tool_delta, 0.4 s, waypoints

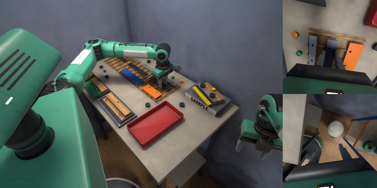R 311 532 261, 0 100 -1, 92 0 -38, 61. L 70 626 738, -1 100 0, -78 0 -62, 31. Base. Camera 652, -6 68 73, 100 9 0

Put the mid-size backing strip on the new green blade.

R499500500 L480528448500500500491 B500500500
